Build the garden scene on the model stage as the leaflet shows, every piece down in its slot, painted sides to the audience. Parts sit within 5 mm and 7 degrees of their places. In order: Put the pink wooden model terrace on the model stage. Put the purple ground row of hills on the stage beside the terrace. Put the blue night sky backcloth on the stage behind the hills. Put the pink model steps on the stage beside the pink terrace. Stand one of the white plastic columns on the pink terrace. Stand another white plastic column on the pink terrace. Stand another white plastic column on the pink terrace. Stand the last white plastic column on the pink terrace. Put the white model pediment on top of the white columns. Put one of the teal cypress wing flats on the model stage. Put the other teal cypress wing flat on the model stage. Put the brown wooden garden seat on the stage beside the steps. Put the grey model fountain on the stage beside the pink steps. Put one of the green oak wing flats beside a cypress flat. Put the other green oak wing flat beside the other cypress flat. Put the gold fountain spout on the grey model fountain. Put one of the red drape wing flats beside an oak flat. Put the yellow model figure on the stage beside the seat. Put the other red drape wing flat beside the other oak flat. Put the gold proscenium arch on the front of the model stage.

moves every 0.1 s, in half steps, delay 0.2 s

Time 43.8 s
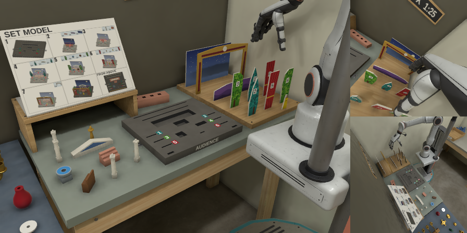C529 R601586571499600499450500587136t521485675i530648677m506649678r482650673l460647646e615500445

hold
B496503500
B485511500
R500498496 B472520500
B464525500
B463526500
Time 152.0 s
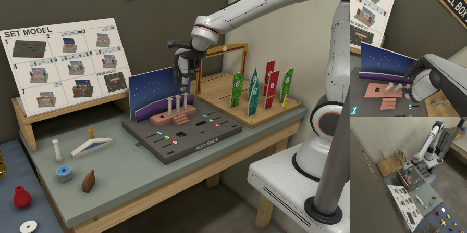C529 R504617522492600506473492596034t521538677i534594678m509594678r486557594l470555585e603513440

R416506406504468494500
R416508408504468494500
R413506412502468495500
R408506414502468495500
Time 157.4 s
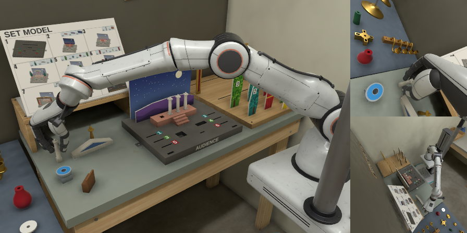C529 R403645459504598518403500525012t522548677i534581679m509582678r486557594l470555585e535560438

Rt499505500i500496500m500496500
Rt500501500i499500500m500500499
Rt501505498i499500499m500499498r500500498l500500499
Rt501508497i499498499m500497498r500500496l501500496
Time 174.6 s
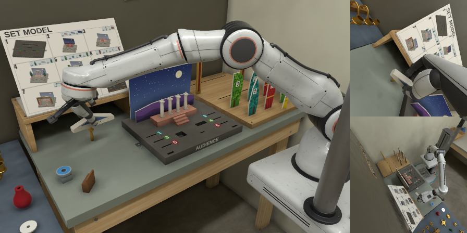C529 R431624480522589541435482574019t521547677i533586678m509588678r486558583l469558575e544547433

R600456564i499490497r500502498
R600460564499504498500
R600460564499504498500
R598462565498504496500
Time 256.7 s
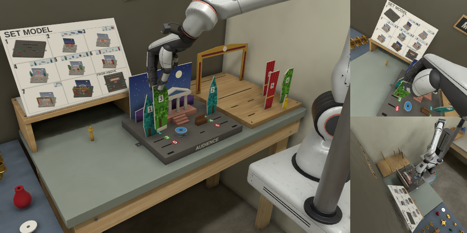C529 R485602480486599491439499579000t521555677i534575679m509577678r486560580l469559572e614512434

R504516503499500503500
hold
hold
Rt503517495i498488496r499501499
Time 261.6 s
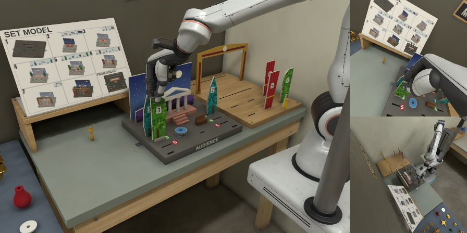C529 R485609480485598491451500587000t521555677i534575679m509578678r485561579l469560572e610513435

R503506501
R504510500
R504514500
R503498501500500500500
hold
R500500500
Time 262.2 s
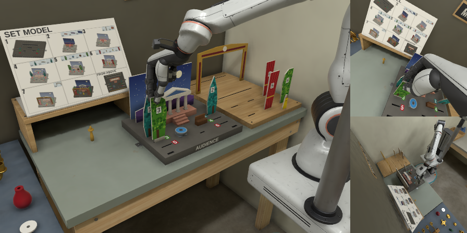C529 R485609481484598491451500587000t521555677i534575679m509578678r485561579l469560572e610513435

hold
hold
R504494500501500502500
R504488500502500504500
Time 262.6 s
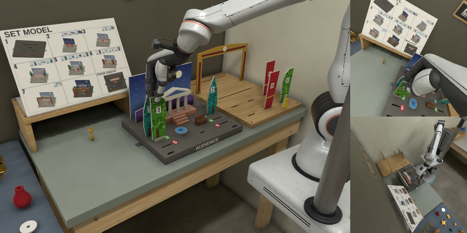C529 R485609481485598491451500587000t521555677i534575679m509578678r485561579l469560572e610513435

hold
hold
hold
hold
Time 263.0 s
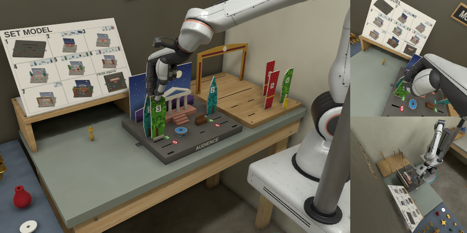C529 R485608480483598492451498587000t521555677i534575679m509578678r485561579l469560572e611513434

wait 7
R503504501
R503506501
R503504501
R503502501
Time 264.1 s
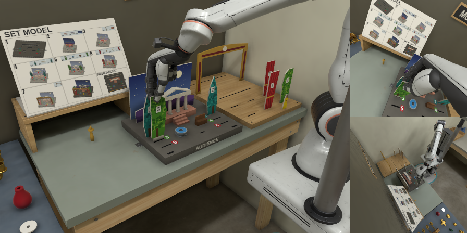C529 R485609481483598492451499587000t521555677i534575679m509578678r485561579l469560572e611513435

hold
R503502501
R503502501
R503504501
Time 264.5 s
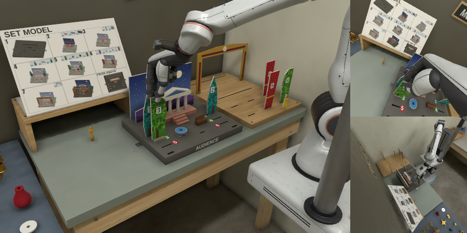C529 R485609481483598492451498587000t521555677i534575679m509578678r485561579l469560572e611513435

R502506499
R502508499
R503508501
R504508500
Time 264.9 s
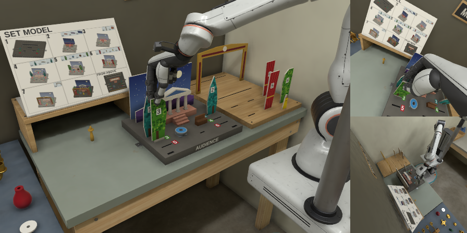C529 R485611480483598492451498587000t521555677i534575679m509578678r485561579l469560572e610513435

R504508500
R502506499
hold
R503500501
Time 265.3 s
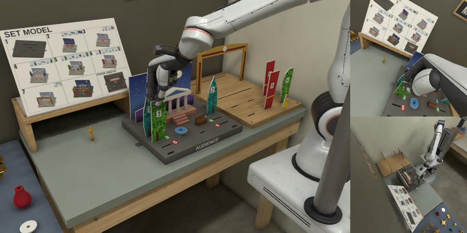C529 R485613480483598492451498587000t521555677i534575679m509578678r485561579l469560572e609513435

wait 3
Rt501509497i499495498m500496498
Rt499500500i500499500m500499500
Rt500499500i500501500m500501500
Rt500499500i500502500m500502500
Rt500499500i500503500m500503500
Rt500498500i500503500m500503500
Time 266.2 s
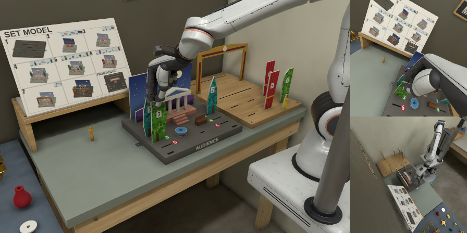C529 R485613481483598492451498587003t521553677i535576679m509579678r485561579l469560572e609513435

Rt501493500i499510500m500508500r500498505l501498505
Rt501493499i499511500l500498504
Ri499507499m500504500r501496506l501497508
Rr500498507l500499505
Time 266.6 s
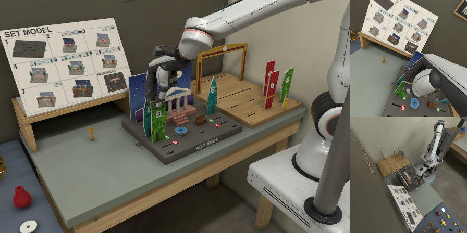C529 R485613480483598492451498587014t521549677i534583679m509585678r485559582l469558575e609513435

Rr500499506l501500504
Rr500501505l501500502
Rr500500503l501500502
Rr500500503l500500502
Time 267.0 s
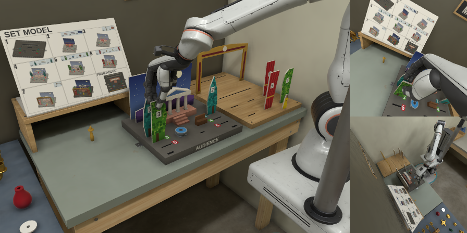C529 R485613481483598492451498587020t522545676i533588678m509587678r486557590l469557581e609513435

R503496501l500500502
hold
R503484501l501499501
R503462501l501499501
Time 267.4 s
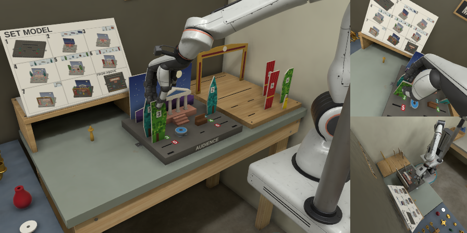C529 R485613481483598492451498587021t522545676i533588678m509587678r486557594l469556584e610513435

R523456515502498499500
R562468538503498496500
R589484556502498495500
R600492564504498494500
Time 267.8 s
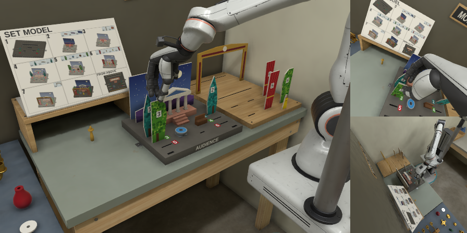C529 R491606484484599493450498587021t522545676i533588678m509587678r486557594l470555585e616512433

R600498564505498493500
R602500565505498493500
R602498565507500492500
R603498567506500490500
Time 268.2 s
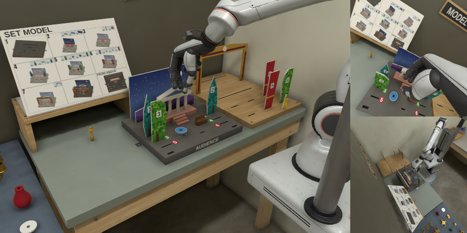C529 R513605498488599495448498585021t522545676i533588678m509587678r486557594l470555585e628514426

R602498565506498490500
R602498565506498490500
R602498565506500490500
R603498567504500491500
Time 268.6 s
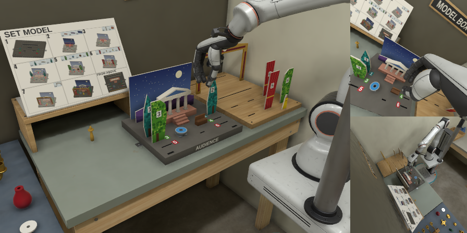C529 R535605511493600499446498584021t522545676i533588678m509587678r486557594l470555585e632516416

R603500567504500491500
R602500565506500490500
R602500565506498490500
R602500565506498490500
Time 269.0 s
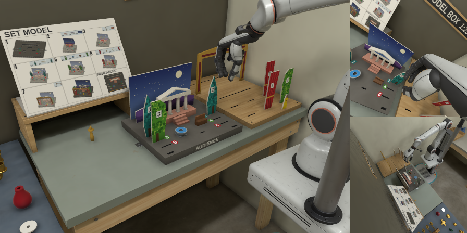C529 R557604525498600502446497584021t522545676i533588678m509587678r486557594l470555585e626517409

R603500567506500490500
R602500565505500488500
R604502564504498489500
R604500564504498491500
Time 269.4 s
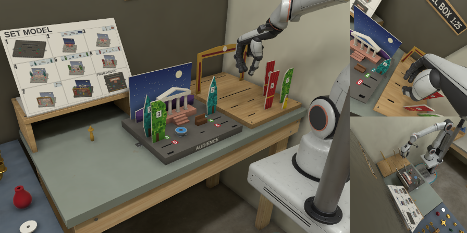C529 R579604539503600505444498583021t522545676i533588678m509587678r486557594l470555585e618515412

R604500564504500491500
R600500564504500491500
R601500563506498490500
R601500563506498490500
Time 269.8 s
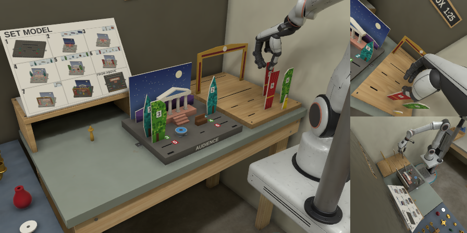C529 R602604552508599508443498582021t522545676i533588678m509587678r486557594l470555585e613513424

R598500560504500491500
R596500561504500491500
R579508550505500493500
R549522531504500494500
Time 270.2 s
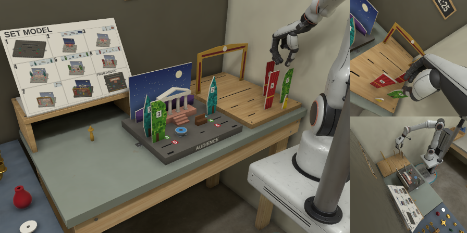C529 R624604566513598512441498581021t522545676i533588678m509587678r486557594l470555585e615513439

R523524515
hold
R499502498
hold
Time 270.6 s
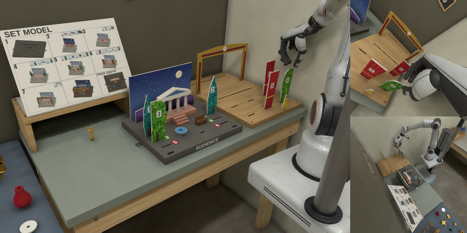C529 R631608571515598513441499581021t522545676i533588678m509587678r486557594l470555585e617513445

hold
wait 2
R497498499
hold
hold
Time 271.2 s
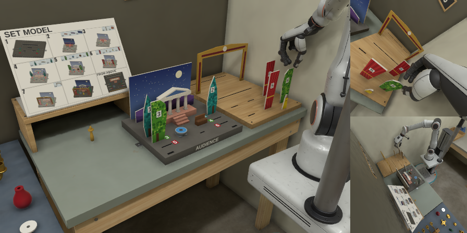C529 R631608571516598513441499581021t522545676i533588678m509587678r486557594l470555585e617513444

hold
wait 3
R502514495500498500500
R504528494
R502530495
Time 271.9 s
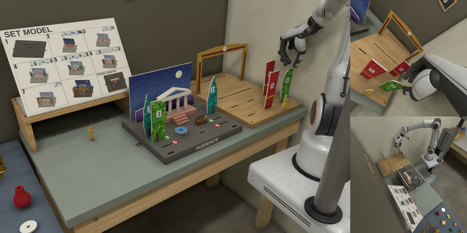C529 R631609570516598513441499581021t522545676i533588678m509587678r486557594l470555585e617513444

R500524496
R499512498
hold
R499498498
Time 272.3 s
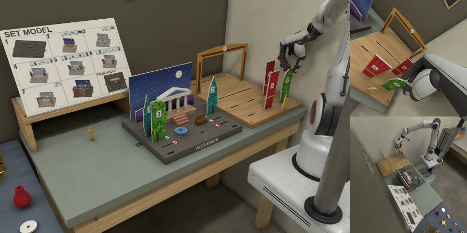C529 R631614570516598513441499580021t522545676i533588678m509587678r486557594l470555585e617513446

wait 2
Rt500502500i500498500m500497500
Rt500504500i500496500m500495500
Ri500496500m500495500
Rt500504500i500496500m500494500
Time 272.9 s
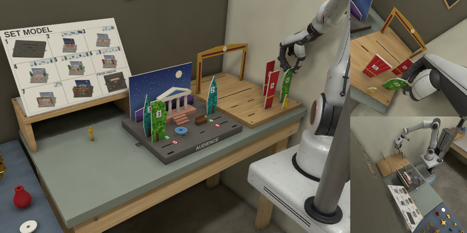C529 R631614570516598513441499580016t522547676i533586678m509585678r486557594l470555585e617513446

Rt500503500i500496500m500494500
Rt499503500i500495500m500494500
Rt499503500i500495500m500494499
Rt500504500i500495500
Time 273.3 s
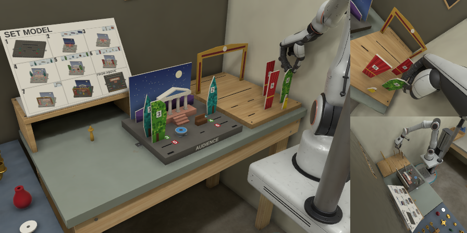C529 R631614570516598513441499580006t522551676i533580678m509577678r486557594l470555585e617513446

Rt500499500i500495500m500499500
Rt500503499i500499499m499497499
Rt501510497i499498498m499494497r500501497l500501497
Rt502517495i499496498m499492496r500500496l501500496
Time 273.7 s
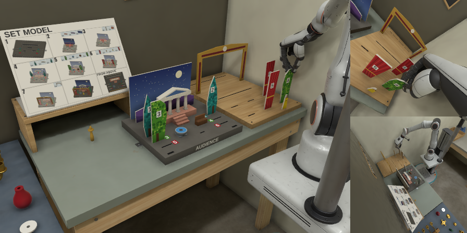C529 R631614570516598513441499580003t521551677i534575678m509575678r486557594l470555585e617513446

R500496500t502516495i499495498r500500496l501501496
R500480500i499494498m499491496r500500496l501501496
R498460501t501515495r500500496
R487442513r500501496l501501497
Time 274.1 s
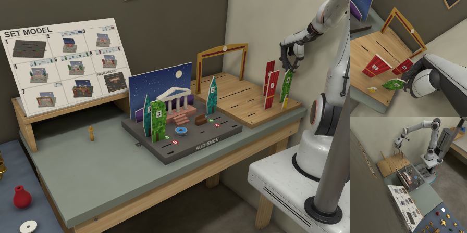C529 R631613570516598513440499580000t521554676i533575677m509575678r486557589l470557580e617513445

R466440526r500501496l500501497
R430462517
R398488493500498500500r499501496l500501497
R385498464503498501500
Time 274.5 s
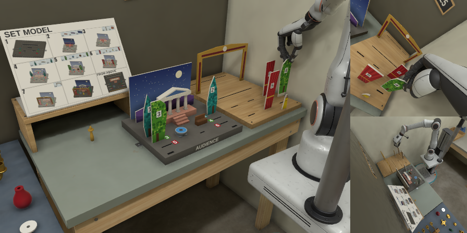C529 R623602574516598513441499580000t521554676i533576677m508574678r486558584l470558576e616513444

R390498441r500501497l500501497
R394498428
R400498425r500502498
R400498423
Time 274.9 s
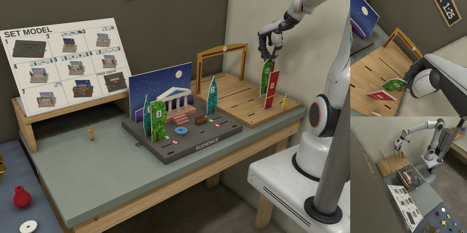C529 R599602563516598514440499580000t521554676i533576677m508574678r486559580l469559573e614512431

R401498424
R399500423499498503500
R399500423
R399500423
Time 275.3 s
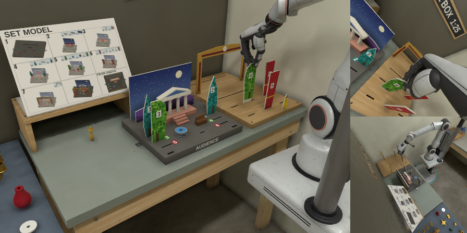C529 R577602547517598515440498580000t521554676i533576677m508574678r486560580l469559572e618514418

R399500423
R407502426
R419504438497498504500
R446516460
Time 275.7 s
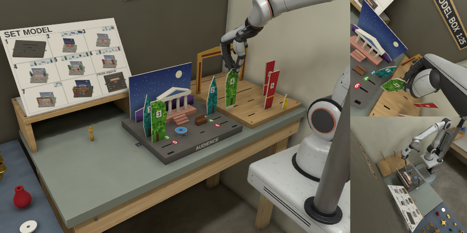C529 R556602531517597515440498580000t521554676i533576677m508574678r486560579l469559572e626515416

R475528481
R492522493
hold
hold
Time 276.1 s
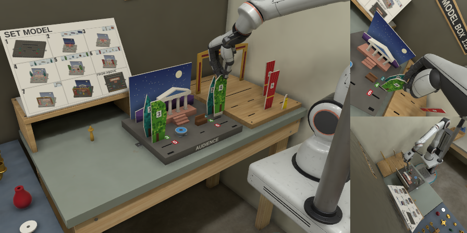C529 R548606526516598515440498580000t521554676i533576677m508574678r486560579l469559572e627515418

hold
R503500501
hold
Rt500515495r499501500
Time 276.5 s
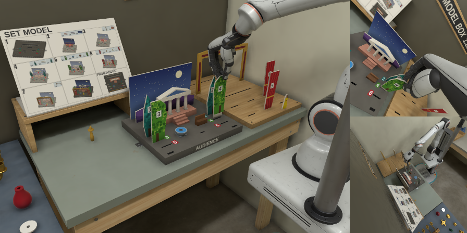C529 R548606526516598514440498580000t521554676i533576677m508574678r486560579l469559572e627515418

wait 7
R503500501
hold
hold
hold
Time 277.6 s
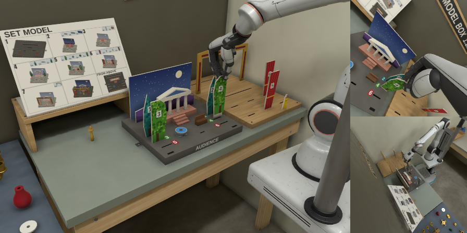C529 R549606526515598514440498580000t521554676i533576677m508574678r485561580l469559572e627515418

R502502504500496500500
R503506505500492500500
hold
hold
hold
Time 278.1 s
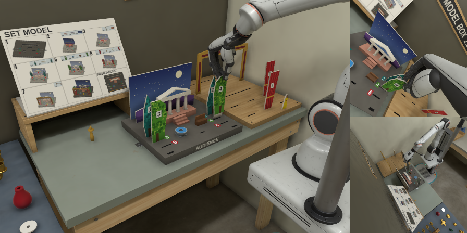C529 R549607526515598515437498578000t521554676i533576677m508574678r485561580l469559572e627515418

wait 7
R500500500t502515495
R500502500
R500502500
R500502500
R500504500
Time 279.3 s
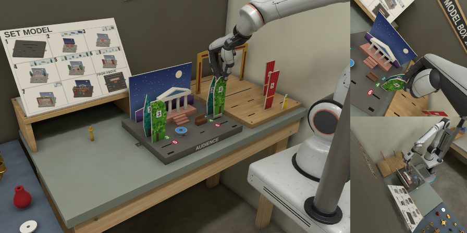C529 R549607526515598515437498578000t522554676i533576677m508574678r485561580l469559572e626515418

hold
R502502499
R502502499
R502504499
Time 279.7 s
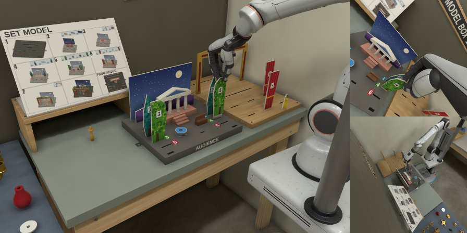C529 R548608526515598515437498578000t522554676i533576677m508574678r485561580l469559572e626515419

R500504500
R500504500
R501506502
R503510501
